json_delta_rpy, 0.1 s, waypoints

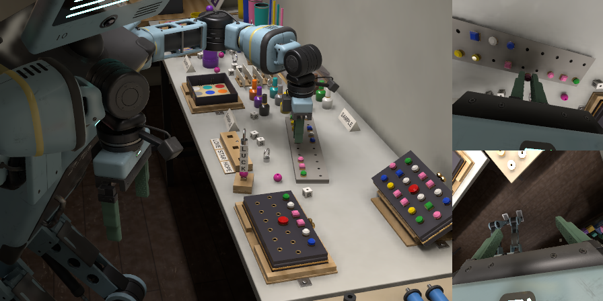R 332 -314 260, 0 0 -100, 0 -100 0, 110. L 514 368 56, 0 0 -100, 25 -97 0, 14. Base. Camera 670 -1060 827, -20 84 -50, 97 24 0

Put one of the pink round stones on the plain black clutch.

{"right": {"position": {"x": 0.1, "y": -0.1, "z": -0.2}}, "left": {"position": {"x": -0.3, "y": -41.2, "z": 20.0}, "rotation": {"roll": -0.1, "pitch": 0.0, "yaw": -1.0}, "grip": 0.00}, "base": {"forward": 0.0, "left": -0.4, "turn_left": 0.0}}
